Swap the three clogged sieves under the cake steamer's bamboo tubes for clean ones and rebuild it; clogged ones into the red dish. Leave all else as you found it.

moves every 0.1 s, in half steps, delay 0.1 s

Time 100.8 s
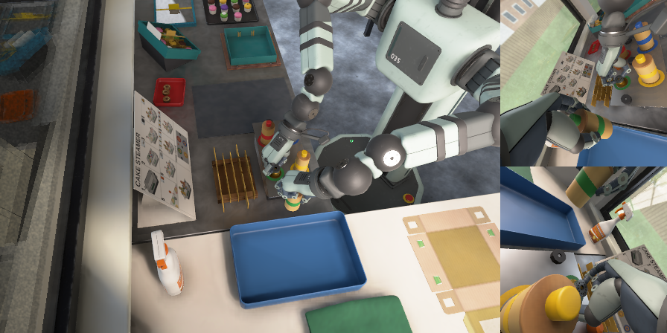C555 R527707397500600500426500433011t514523591i515555591m506538553r492536547e548621472 L534682362500600500587500450028t513481604i520440605m505441605r491464547e622619367

Rt500499500
Rt500499500i500501500
Rt500498500i500501500
Rt499494501i499505500
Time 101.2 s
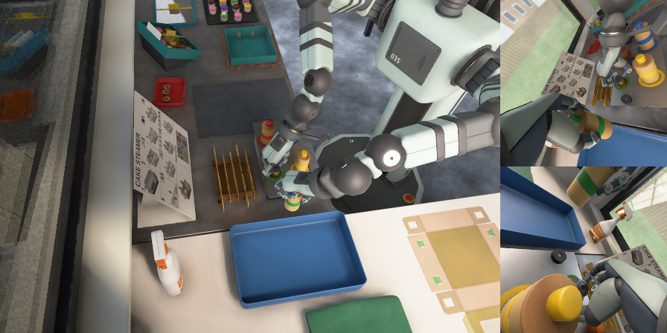C555 R527707397500600500426500433013t514521591i515556591m506538553r492536547e548621472 L534682362500600500587500450028t513481604i519440605m505441605r491464547e622619367

Rt499492500i499509500m500499504r500499504
Rt499495499i499507500m500498506
Ri499504500m500499506r500500505
Rm500500505r500499505
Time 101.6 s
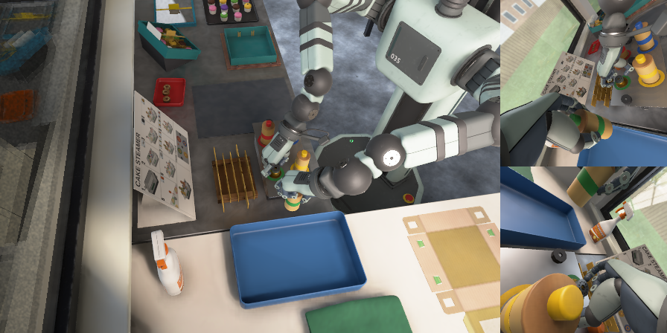C555 R527708397500600500426500433023t514514591i514564591m506537556r492535550e548621472 L534682362500600500587500450028t513481604i519440605m505441605r491464547e622619367

Rm500500504
Rr500499503
hold
Lt501474492i499515496
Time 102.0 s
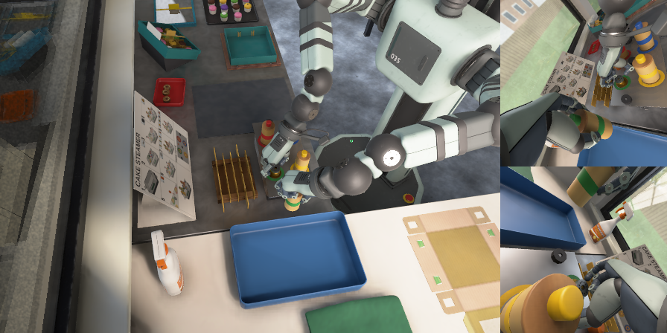C555 R527707397500600500426500433023t513514590i514565591m506536562r492534555e548621472 L534682362500600500587500450028t513481604i519440605m505441605r491464547e622619367

hold
R499484504
R499462504
R492438513498490500500 L499498516
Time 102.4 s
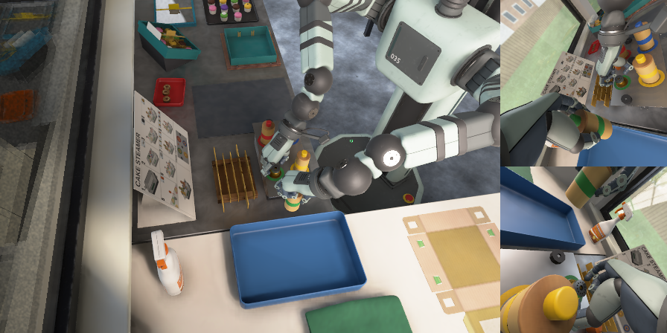C555 R527704397500600500426500433023t513514590i514565591m506536562r492534555e548619473 L534682362500600500587500450028t512481604i519440605m505441605r491464547e622619367

R478420531500474500500 L495498540
R458418551500464500500 L490498567
R442432571500460498500 L484496589
R434450581500460498500 L482498600
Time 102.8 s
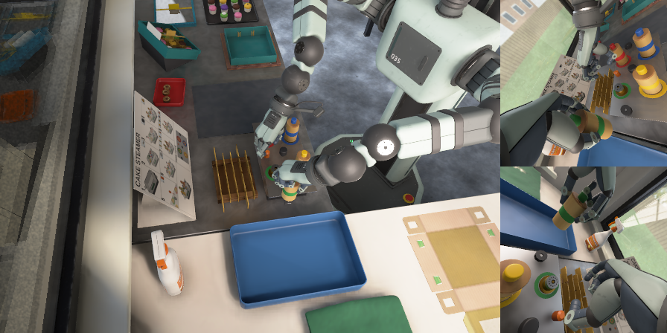C555 R521690404499600500440500420023t513514590i514565591m506536562r492534555e546611484 L533682371500600500587500450028t512481604i519440605m505441605r491464547e622617368

R431464589500460498500 L483498605
R432478591500458500500 L484506597
R432486595500458500500e477522579 L486518585
R432492593500458500500 L491530559
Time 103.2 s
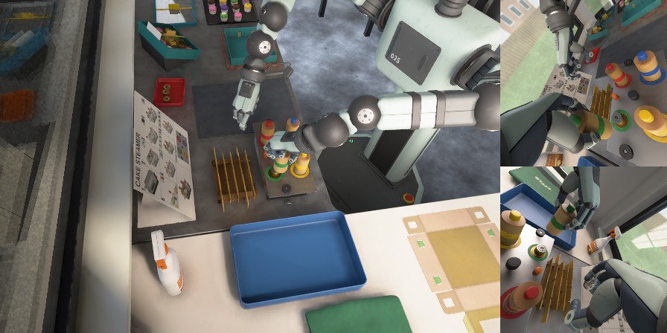C555 R506683423500600500468500405023t513514590i514565591m506536562r492534555e541609505 L529683392500600499587499450028t512481604i519440605m505441605r491464547e618615372

R432494591500460498500 L497536526
R443492579500468500500 L501534504
R457492559500484500500 L504532499
R475492536 L504520499
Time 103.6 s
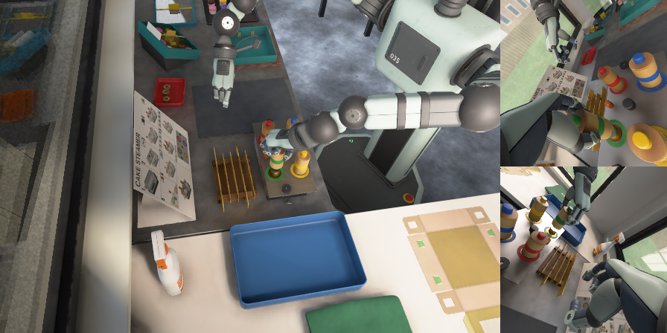C555 R491682442500600499493499400023t513514590i514565591m506536562r492534555e538614518 L527691398500600500587500450028t512481604i519440605m505441605r491464547e614618373

R491496517
L502500498
hold
hold
hold
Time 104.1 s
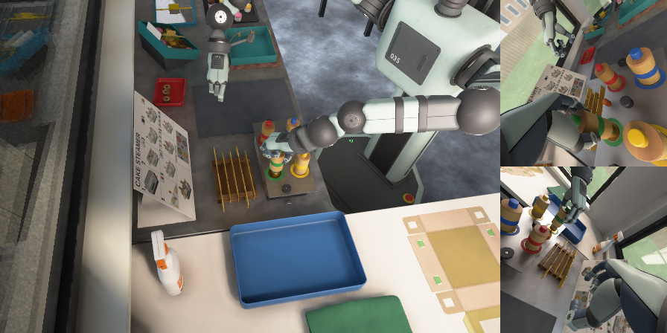C555 R490681444500600500493500400023t513514590i514565591m506536562r492534555e538614518 L528693397500600500587500450028t512481604i519440605m505441605r491464547e614619373

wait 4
R505498497 L504498499
Lt503474491
hold
hold
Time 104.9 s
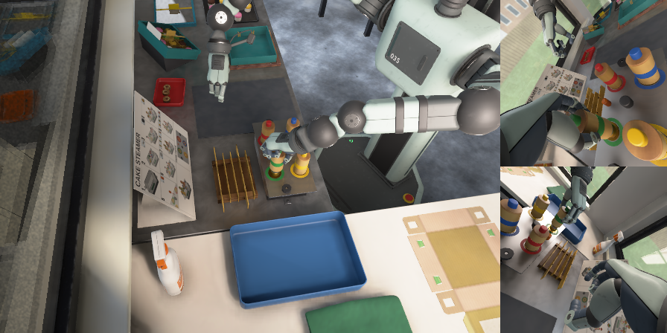C555 R490681444500600500493500400023t513514590i514565591m506536562r492534555e538614518 L528693397500600500587500450028t512481604i519440605m505441605r491464547e614619373

hold
L500500498
L501502496e496512497
L502506498
L502508498
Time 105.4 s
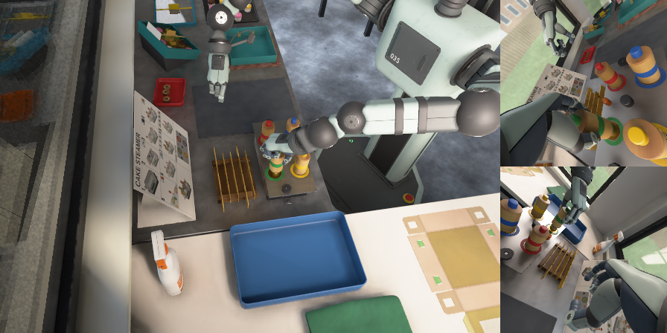C555 R490681444500600500493500400023t513514590i514565591m506536562r492534555e538614518 L528693397500600500587500450028t512481604i519440605m505441605r491464547e614620373

L502510500
L502510500
L502510500
L502510500
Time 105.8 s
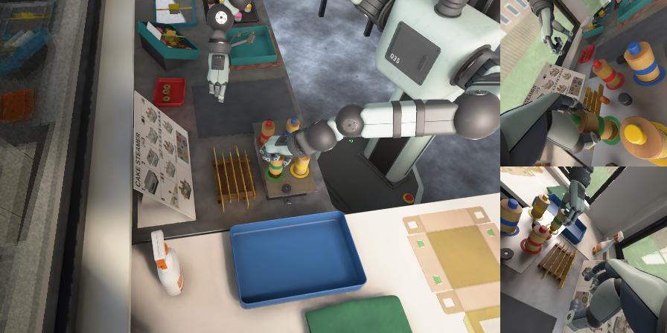C555 R490681444500600500493500400023t513514590i514565591m506536562r492534555e538614518 L527695397500600500587500450028t512481604i519440605m505441605r491464547e614621372

L504510501
L504510501
L502510498
L502510498
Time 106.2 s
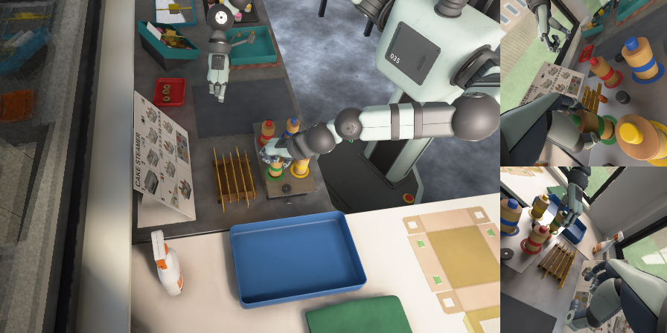C555 R490681444500600500493500400023t513514590i514565591m506536562r492534555e538614518 L528698397500600500587500450028t512481604i519440605m505441605r491464547e613622372

L502506500
hold
hold
hold
L504500501t502486497i499508498m500506498
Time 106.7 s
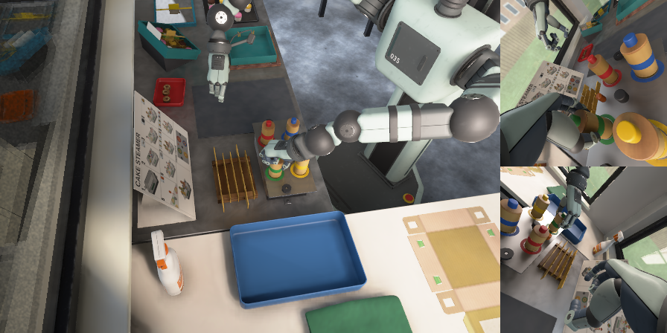C555 R490681444500600500493500400023t513514590i514565591m506536562r492534555e538614518 L527699397500600500587500450028t512481604i519440605m505441605r491464547e613623372

Lt500501500i500501500m500501500
Li500499500m500499500
hold
L502498498t500499500i500499500m500499500
